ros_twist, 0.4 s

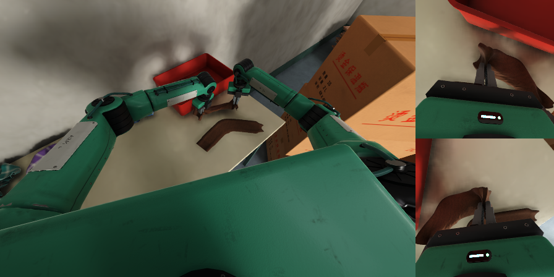R 656 -322 73, 0 0 -100, -39 -92 0, 6. L 639 -111 74, 15 10 -98, 55 -84 -1, 4. Base. Head -14 60. Camera 122 -18 684, 48 -12 -87, -25 -97 0

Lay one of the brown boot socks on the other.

right_twist: {linear: {x: -0.058, y: -0.101, z: 0.011}, angular: {x: 0.00, y: 0.00, z: 0.03}}
right_gripper: {position: 0.007}
left_twist: {linear: {x: -0.067, y: -0.101, z: 0.011}, angular: {x: -0.03, y: 0.04, z: 0.02}}
left_gripper: {position: 0.001}
cmd_vel: {linear: {x: 0.000, y: 0.000}, angular: {z: 0.000}}
head: {pan: 0.00, tilt: 0.00}
